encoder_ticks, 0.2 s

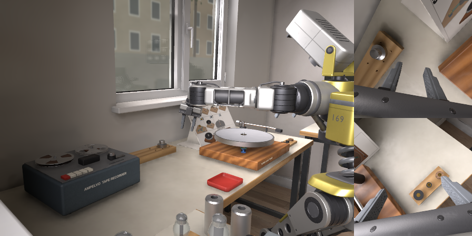R joints 78 44 -72 104 -123 81 55, 556 -179 906, 55 4 -83, 5 -100 -1, 110. L joints 89 56 -89 74 -101 86 -12, 538 420 863, 12 15 -98, -49 -85 -19, 44. Torso joints 314. Base. Camera -758 798 1172, 95 -24 -19, -24 -97 1
2933,2548,1229,3229,644,2970,2672,110,3061,2690,1040,2893,900,3028,1912,44,314,0,0,2048

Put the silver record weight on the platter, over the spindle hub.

2931,2549,1228,3229,637,2965,2674,110,3049,2698,1046,2870,857,3000,2090,44,314,0,0,2048
